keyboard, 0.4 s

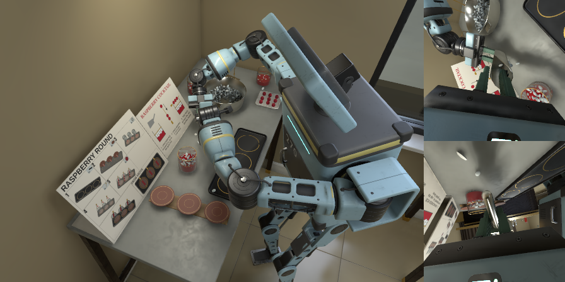R -31 991 1030, 11 54 -83, 99 0 13, 15. L -20 894 958, -9 69 72, 10 72 -68, 22. Base. Camera 1970, 1 74 68, 100 -1 0

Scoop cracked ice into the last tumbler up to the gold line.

R> x15 L> d3 r24 s21
